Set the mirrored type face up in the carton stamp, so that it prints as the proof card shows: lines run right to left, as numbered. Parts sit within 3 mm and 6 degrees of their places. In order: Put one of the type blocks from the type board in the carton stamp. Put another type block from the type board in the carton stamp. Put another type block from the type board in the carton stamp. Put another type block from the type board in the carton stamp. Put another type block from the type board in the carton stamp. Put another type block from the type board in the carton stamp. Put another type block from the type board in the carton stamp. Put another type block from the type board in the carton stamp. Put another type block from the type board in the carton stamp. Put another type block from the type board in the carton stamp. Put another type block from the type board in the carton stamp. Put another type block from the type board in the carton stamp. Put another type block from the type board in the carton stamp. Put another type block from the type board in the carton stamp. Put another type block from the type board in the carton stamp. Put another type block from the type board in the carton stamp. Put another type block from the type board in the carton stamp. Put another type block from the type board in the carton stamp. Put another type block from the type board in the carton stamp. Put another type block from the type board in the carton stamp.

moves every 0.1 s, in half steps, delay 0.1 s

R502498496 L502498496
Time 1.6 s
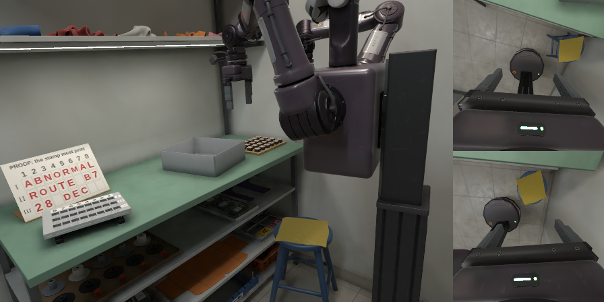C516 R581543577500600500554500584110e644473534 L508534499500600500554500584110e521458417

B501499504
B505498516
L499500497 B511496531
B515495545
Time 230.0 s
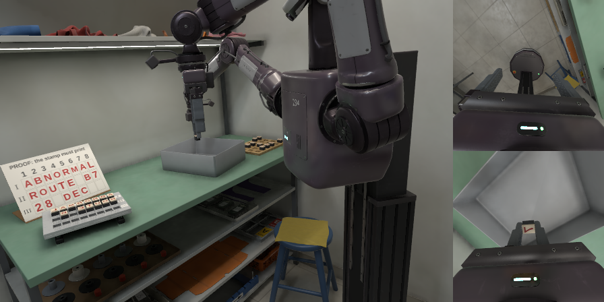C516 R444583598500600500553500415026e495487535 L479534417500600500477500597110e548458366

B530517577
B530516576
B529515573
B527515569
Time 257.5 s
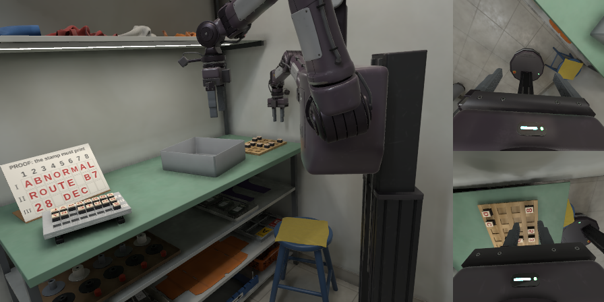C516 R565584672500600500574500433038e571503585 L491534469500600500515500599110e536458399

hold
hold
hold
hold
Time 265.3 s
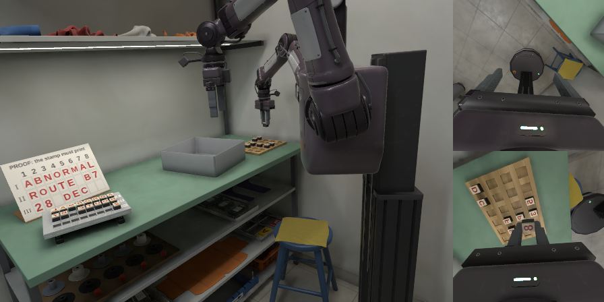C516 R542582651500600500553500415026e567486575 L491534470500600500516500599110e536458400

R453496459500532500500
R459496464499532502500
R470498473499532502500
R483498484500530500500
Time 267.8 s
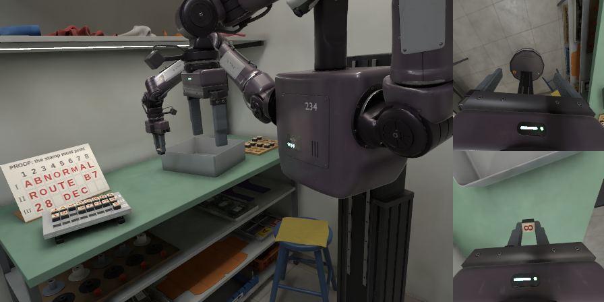C516 R416582545500600500578500437026e487484513 L491534384500600500451500587110e571458357

B509514556
B508512548
B506509539
B504507529
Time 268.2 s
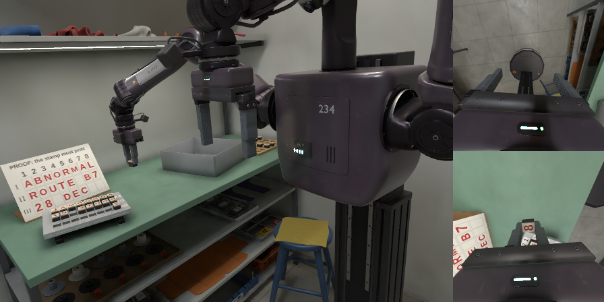C516 R400582513500600500586500450026e475484492 L500534366500600500438500579110e582458351

B503505519
B502502508
hold
hold
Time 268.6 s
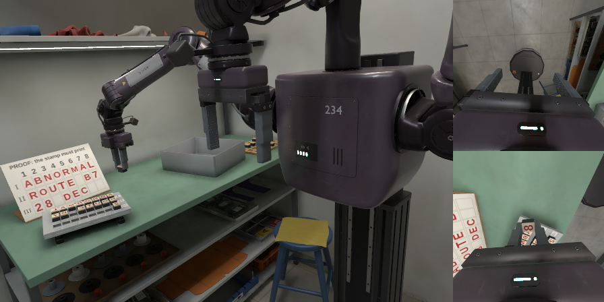C516 R398582506500600500588500453026e473484487 L502534362500600500436500576110e585458350

hold
hold
hold
R504496482500506500500
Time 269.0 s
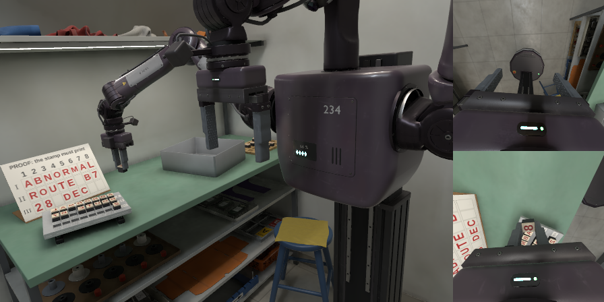C516 R398582506500600500588500453026e473484488 L502534362500600500436500577110e585458350

R501498463500514500500
R500498443500522500500
R499500425500530500500
R500502414500532500500
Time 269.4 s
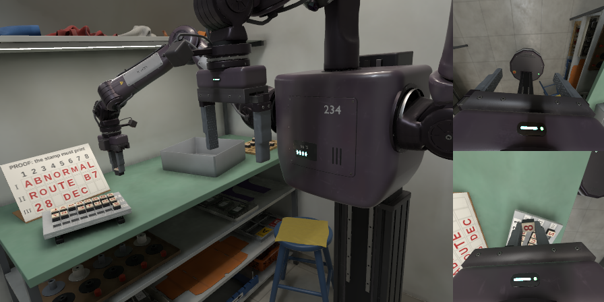C516 R397582494500600500579500439026e473483486 L502534362500600500436500577110e584458350

R501506412500532500500
R499514416500532500500
R499524420499530502500
R500538434499526502500
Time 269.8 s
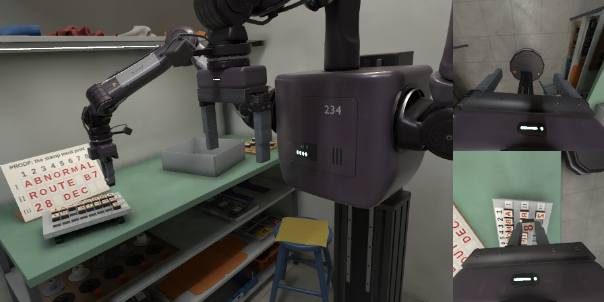C516 R396586475500600500562500421026e470485483 L502534362500600500436500577110e585458350

R501548450500520500500
R502542472500510500500
R502528490
R503512497
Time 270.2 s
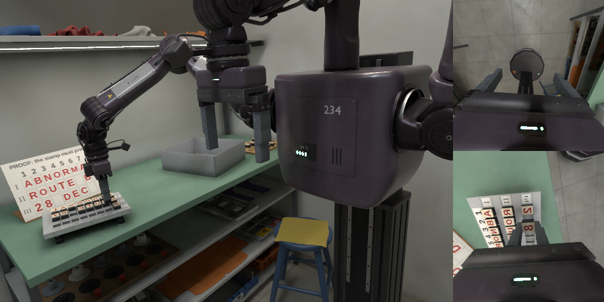C516 R396596468500600500554500416026e465489482 L502534362500600500436500577110e585458350

R504502500499502502500
hold
R502496501500500500500
R502496501
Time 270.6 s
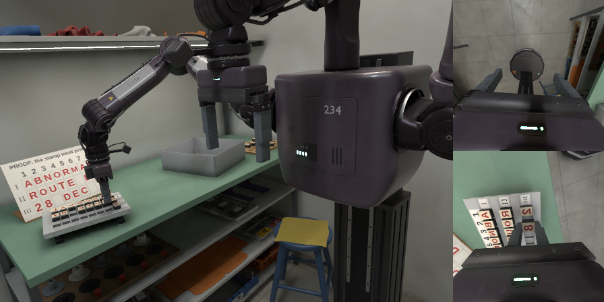C516 R396596468500600500553500415026e465490482 L502534362500600500436500577110e585458350

R503500499
R502512501
R499522502
R501526503
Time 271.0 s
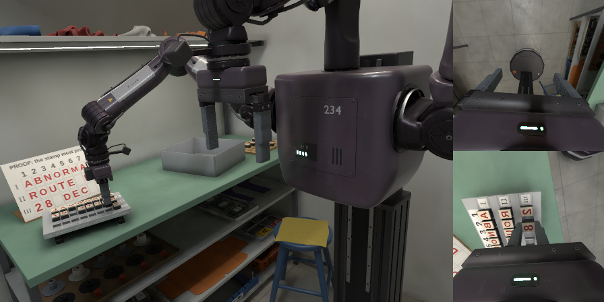C516 R396599468500600500554500416026e464491482 L502534362500600500436500577110e585458350

R502522501
R503516499
R503512499500500500512
hold
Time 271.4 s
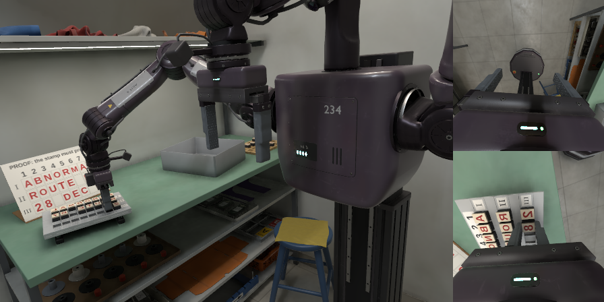C516 R396603468500600500554500416026e462494482 L502534362500600500436500577110e585458350

L500500500
hold
R504496500
hold
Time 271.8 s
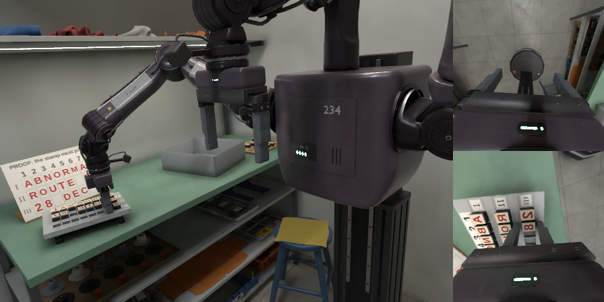C516 R395604468500600500554500416038e462494482 L502534362500600500436500577110e584458350

hold
hold
hold
R503488499
R504476502
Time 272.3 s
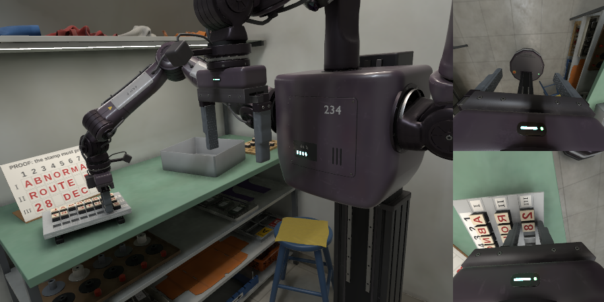C516 R396604468500600500554500416038e463494482 L502534362500600500436500577110e584458350

R503462503
R504452506
R502446519
R503448532
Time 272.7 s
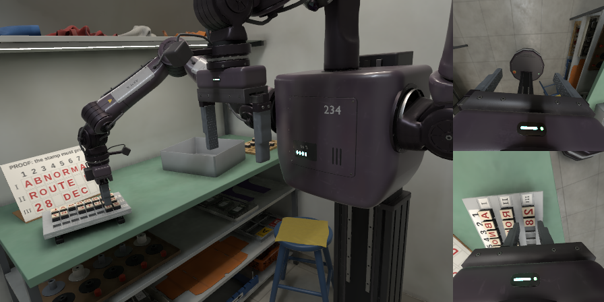C516 R395595469500600500554500416038e466489482 L502534362500600500436500577110e585458350

R502456545
R500466553
R500474557
R501480560500498500500
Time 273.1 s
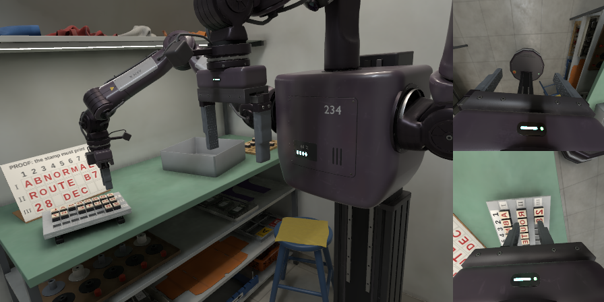C516 R395586481500600500554500416038e469486485 L502534362500600500436500577110e584458350

R500486562500484500500
R502490563502470501500
R502492563502466501500
R501494564500464500500
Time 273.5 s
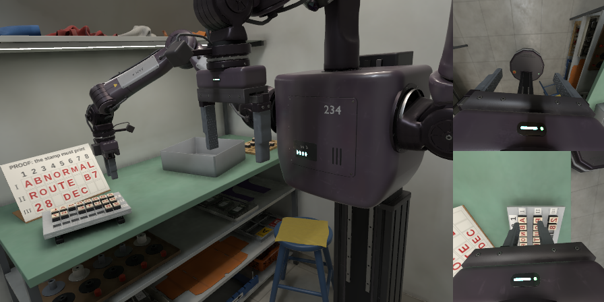C516 R395584494500600500566500425038e471486486 L502534362500600500436500577110e584458350

R499498564500464500500
R500500562500466500500
R502498563500466500500
R501496564500464500500
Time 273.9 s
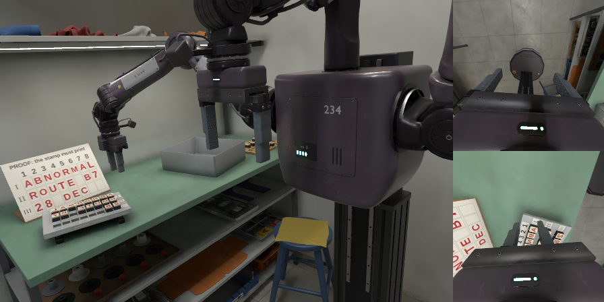C516 R394584508500600500584500446038e469487487 L502534362500600500436500577110e584458350

R502498563500464500500
R502498563501466503500
R499498564501466503500
R500498562500464500500
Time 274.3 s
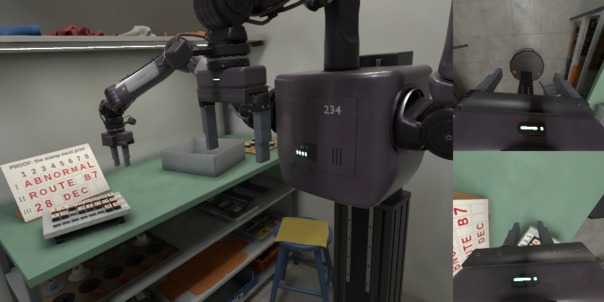C516 R393584522500600500596500471038e468491489 L502534362500600500436500577110e585458350

R500498562500464500500
R501498560500466500500
R502498554500466500500
R502498543502464501500
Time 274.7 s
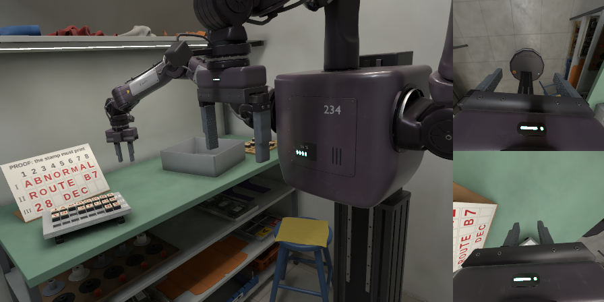C516 R393584536500600500600500498038e466498493 L502534362500600500436500577110e585458350

R504498530502464501500
R503496517499468502500
R503496508499480502500
hold
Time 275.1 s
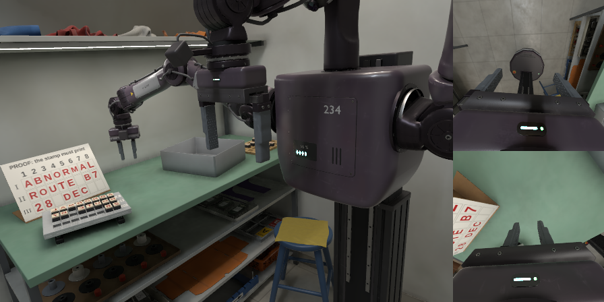C516 R392584542500600500597500523038e465501494 L502534362500600500436500577110e585458350

hold
hold
B501498495
R504498500 B502494486
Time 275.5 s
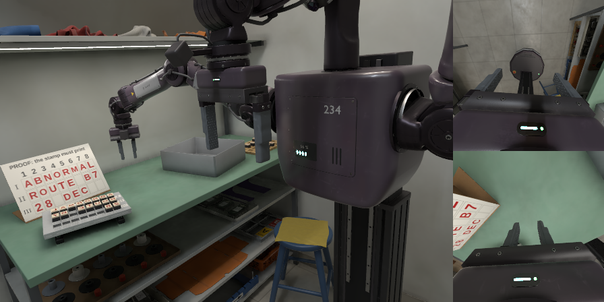C516 R393584543500600500597500524038e465501495 L501534362500600500436500577110e584458350

B504489476
B505484468
B506480459
B507476451
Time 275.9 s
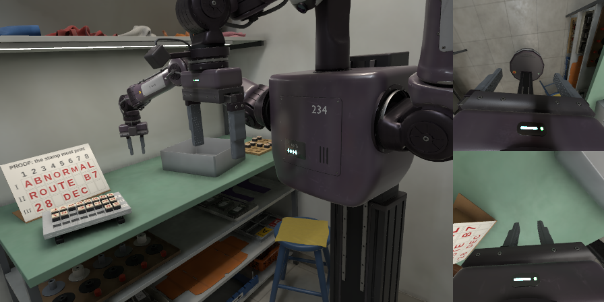C516 R399584564500600500599500514038e467502509 L490534374500600500444500583110e571458353

B508473444
B509470438
B510468432
B510466428
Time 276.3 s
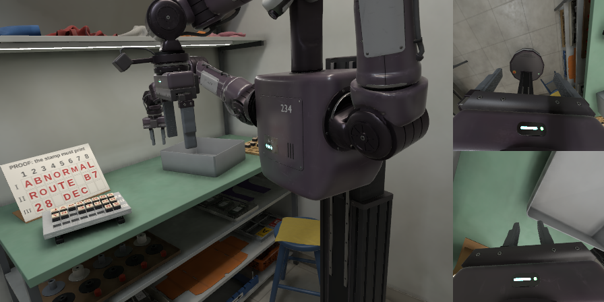C516 R418584602500600500600500495038e474501535 L471534398500600500461500592110e546458363

B510464424
B510462423
B511462422
B511463422
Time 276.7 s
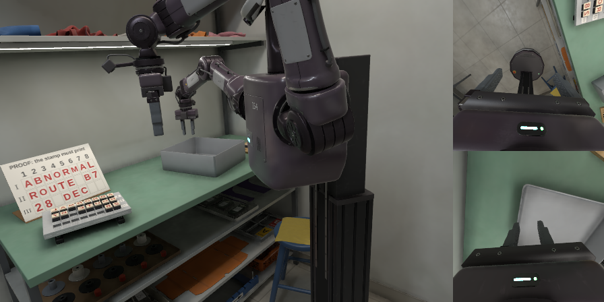C516 R451584645500600500596500471038e490501566 L454534434500600500484500599110e518458381

B510464424
B510464426
B509467430
B509469435
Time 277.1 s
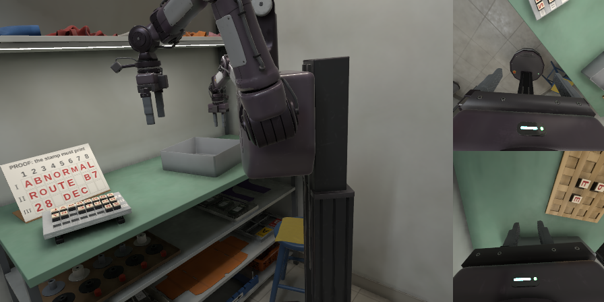C516 R492584676500600500587500450038e512501591 L446534471500600500507500600110e497458404

B508472442
B508476449
B507479455
B505483463
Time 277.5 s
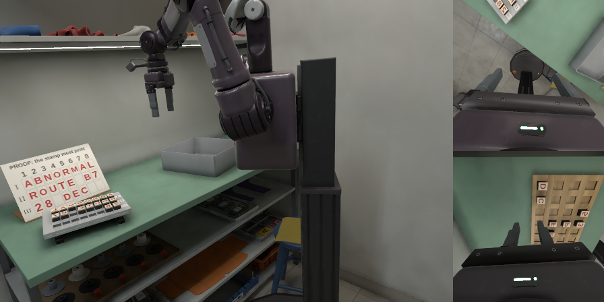C516 R525584693500600500577500436038e530501606 L446534498500600500523500597110e485458424

B504487473
B503492483
B502496492
hold
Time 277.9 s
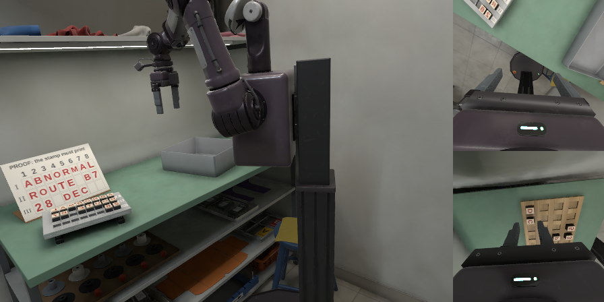C516 R538584698499600500573500432038e538501610 L447534508500600500529500596110e482458431

hold
hold
hold
hold
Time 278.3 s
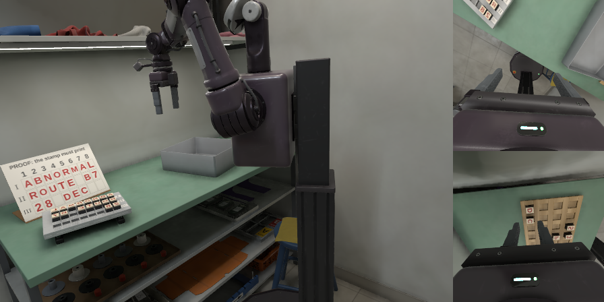C516 R537584697500600500573500432038e537501610 L447534507500600500529500596110e482458431

hold
hold
hold
R503520493
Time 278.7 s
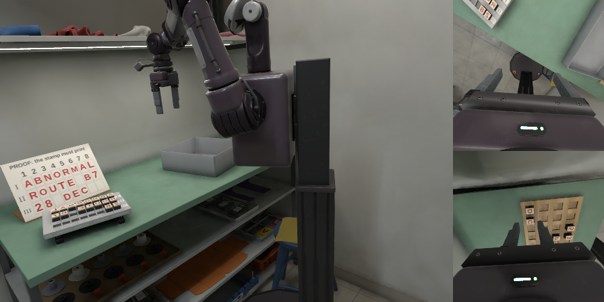C516 R538584697500600500573500432038e537501610 L447534507500600500529500596110e481458431

R506550492
R506576492
R504588495
R502584496
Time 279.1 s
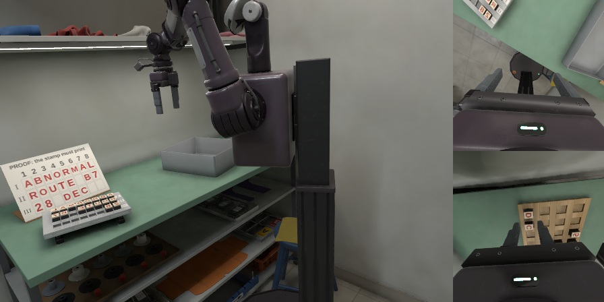C516 R538600696500600500573500432038e538508613 L447534507500600500529500596110e481458431

R502566496
R502542496
R500524496
R500510496
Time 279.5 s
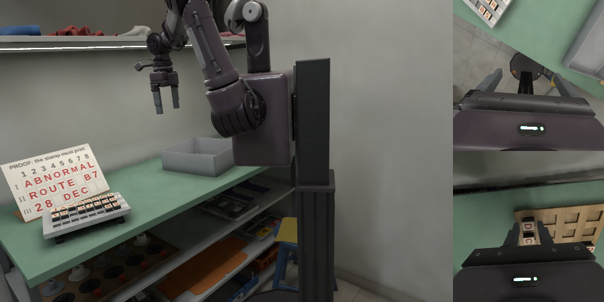C516 R538611697500600500573500432038e538516615 L447534507500600500529500596110e482458431

hold
hold
R502496495500500500482
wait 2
R500496496
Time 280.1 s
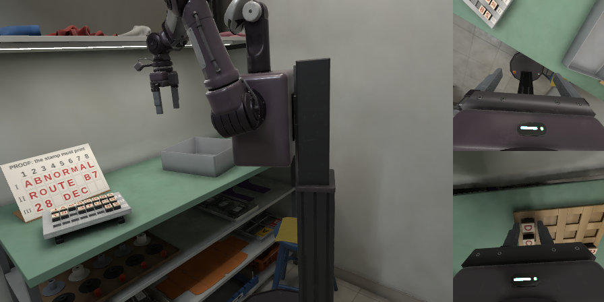C516 R538612696500600500573500432038e538516615 L447534507500600500529500596110e482458431

hold
hold
R502494496
R502484496
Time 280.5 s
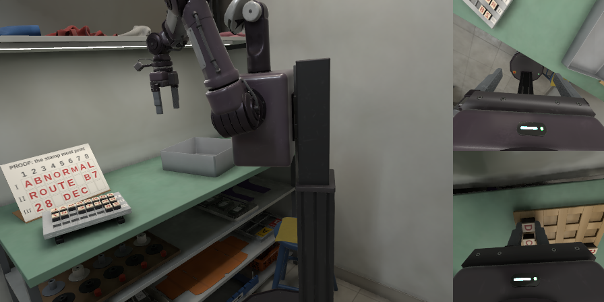C516 R538612697500600500573500432026e538516615 L447534507500600500529500596110e482458431

R501472494500500500493
R501454494500500500504
R499438493
R492430490
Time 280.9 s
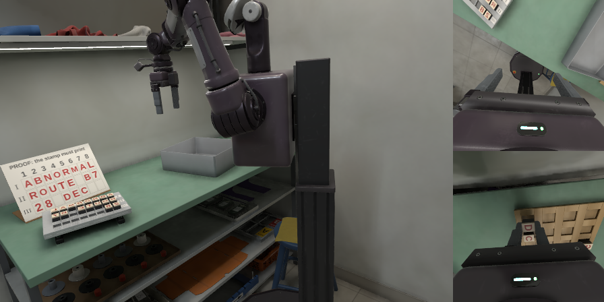C516 R538604696500600500573500432026e537509613 L447534507500600500529500596110e482458431

R487428485
R479432479
R470438473
R462450467
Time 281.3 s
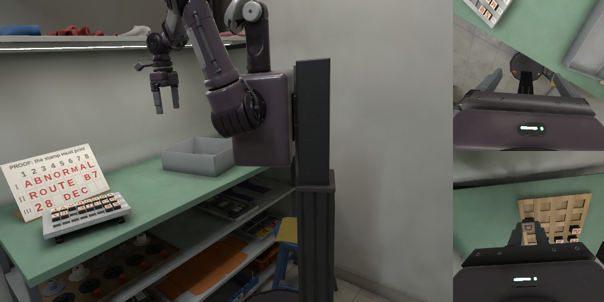C516 R534590693500600500573500432026e535497608 L447534507500600500529500596110e482458431

R453462463500502500500
R447474458500514500500
R445482457500528500500
R445490457500532500500e492476483
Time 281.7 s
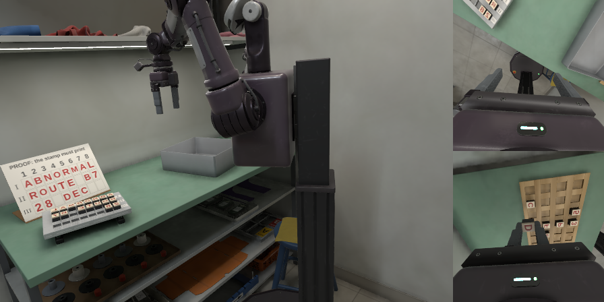C516 R523582685500600500568500426026e531487602 L447534507500600500529500596110e482458431

R443496456500534500500
R443498456500534500500
R444498454499534502500
R448496459499534502500
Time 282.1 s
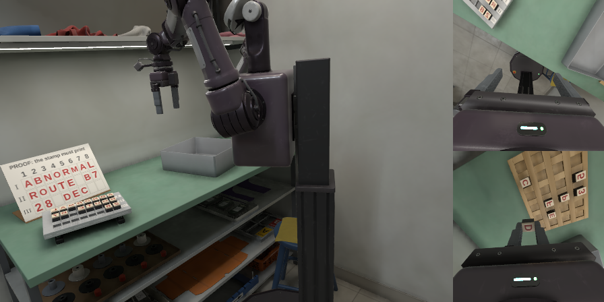C516 R510582676500600500546500411026e530482599 L447534507500600500529500596110e481458431

R459498466500534500500
R470498475500534500500
R481498485500530500500
R493498490500518500500
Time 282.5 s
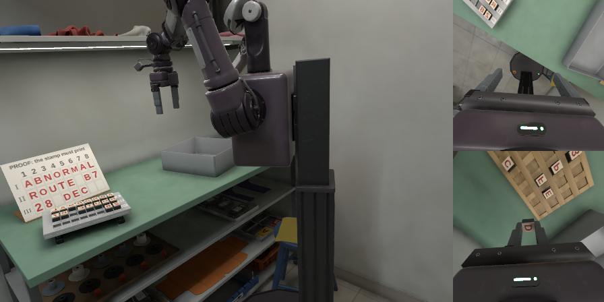C516 R501582670500600500521500402026e530481598 L447534507500600500529500596110e482458431

hold
hold
hold
B500503505
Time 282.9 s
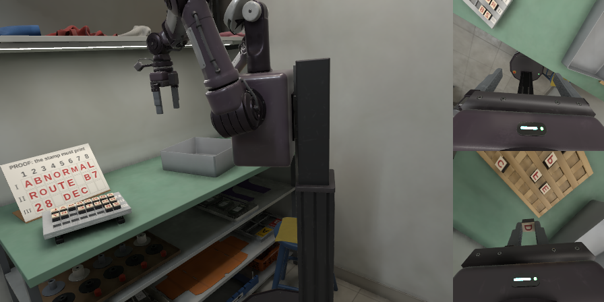C516 R501582669500600500516500401026e530481597 L447534507500600500529500596110e482458431

B499507514
B498512524
B496517534
B495521543
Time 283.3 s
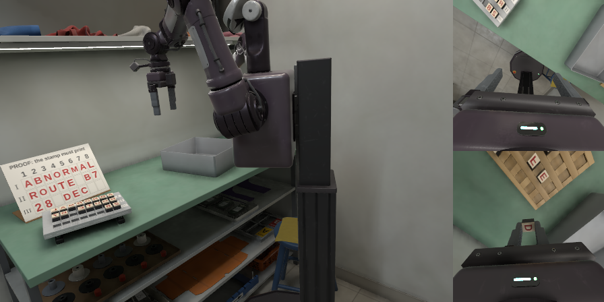C516 R487582662500600500523500403026e522481591 L444534496500600499522500598110e485458422

B495525551
B494529557
B493531563
B492533569
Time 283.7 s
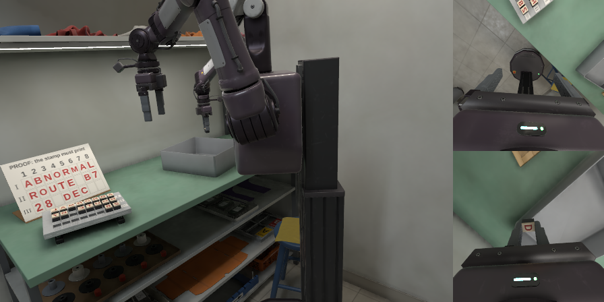C516 R456582637500600500540500408026e502481575 L443534467500600500505500600110e495458401

B492536573
B491538576
B491538578
B491537578
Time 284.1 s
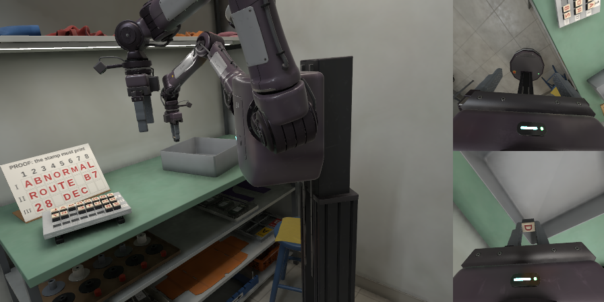C516 R422582596500600500560500420026e481481547 L449534428500600500481500598110e515458377

B491537576
B491536574
B492534570
B493532566
